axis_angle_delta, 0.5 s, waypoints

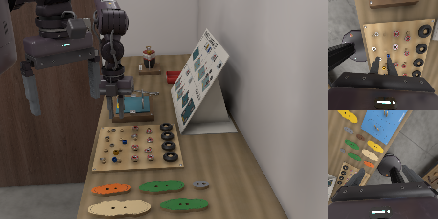R 373 -262 312, 0 0 -100, -74 -68 0, 110. L 383 164 92, 0 1 -100, 100 -6 0, 21. Base. Camera 589 -914 571, -5 92 -39, 100 4 -2

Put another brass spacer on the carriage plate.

right position: 0.0 -0.1 0.0
left position: 0.5 -8.4 -4.2; rotation: 0.00 0.02 -1.00 18.8
base: 0.0 0.0 0.0
